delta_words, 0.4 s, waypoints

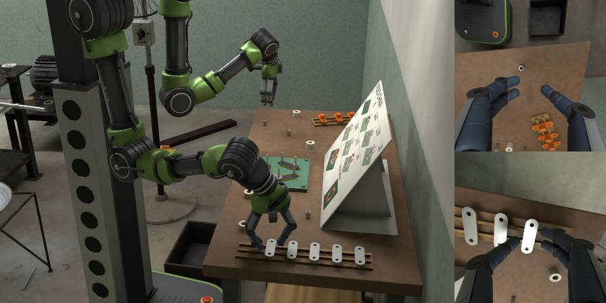R 80 778 1099, 0 100 0, -100 0 -10, 33, tips 0 -25 145, 12 24 146, -12 24 146. L 135 724 1893, 0 100 0, 35 0 94, 33, tips 0 26 145, 12 -25 147, -12 -25 147. Base. Camera 820, -1 44 90, 100 3 0

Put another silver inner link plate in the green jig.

R down 18 near 1 tipaway 0 close 10t500506500i500496500m500496500 L right 0 close 1t500500500i500501500m500500500
